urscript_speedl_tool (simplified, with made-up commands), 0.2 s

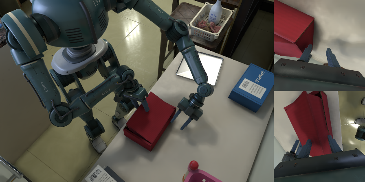R -13 907 553, 31 92 -22, -76 38 53, 53. L 157 969 495, -56 71 -43, 79 28 -55, 46. Base. Camera 1734, -3 81 58, 100 4 0

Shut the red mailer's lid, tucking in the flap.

right: speedl(in_tool([0.003, 0.021, -0.013, -0.71, -0.04, 0.01]), a=5)
right: rq_move(135)
left: speedl(in_tool([0.000, 0.000, 0.000, 0.00, 0.00, 0.00]), a=5)
left: rq_move(148)
set_base([0.000, 0.000, 0.00])
